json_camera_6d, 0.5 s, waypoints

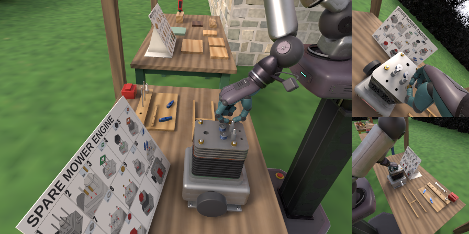R 158 17 677, -3 81 59, -100 3 -9, 1, tips 17 35 107, 18 59 109, 6 43 74, -10 41 66, -22 39 60. Base. Camera 628, 3 -81 -59
{"arm": {"position": [0.158, 0.017, 0.677], "rotation": [0.087, 0.586, -0.805, -0.996, 0.029, -0.087], "gripper": 0.001, "thumb": [0.017, 0.035, 0.107], "index": [0.018, 0.059, 0.109], "middle": [0.006, 0.043, 0.074], "ring": [-0.010, 0.041, 0.066], "little": [-0.022, 0.039, 0.060]}, "base": [0.000, 0.000, 0.000]}

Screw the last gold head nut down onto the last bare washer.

{"arm": {"position": [0.160, 0.019, 0.677], "rotation": [-0.791, 0.341, -0.508, -0.611, -0.483, 0.627], "gripper": 0.000, "thumb": [0.019, 0.042, 0.102], "index": [0.020, 0.049, 0.104], "middle": [0.006, 0.043, 0.069], "ring": [-0.010, 0.041, 0.061], "little": [-0.020, 0.039, 0.056]}, "base": [0.000, 0.000, 0.000]}
